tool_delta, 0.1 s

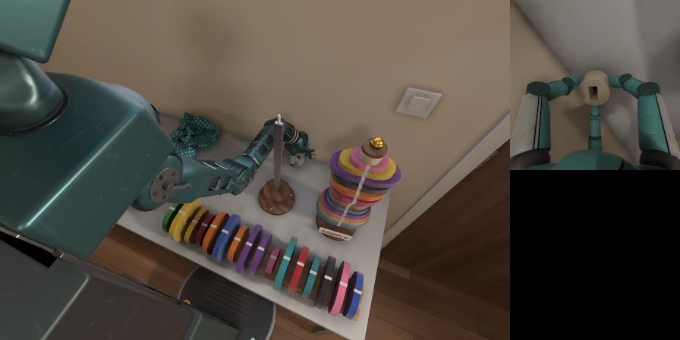R 136 854 656, 13 98 11, -99 14 -7, 47, tips 0 -33 152, 28 16 152, -27 15 152. Base. Camera 1692, -5 82 57, 100 6 0

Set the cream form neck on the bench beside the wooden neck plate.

R496526485502502499485t500504499i494497498m504497499 B500500500
